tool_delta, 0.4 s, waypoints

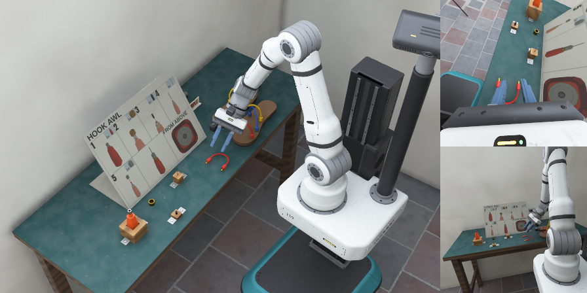R -29 1397 1298, -43 76 -48, -89 -28 35, 30. Base. Camera 1486, -1 73 68, 100 2 0

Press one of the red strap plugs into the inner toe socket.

R496465505509510538500 B500500500
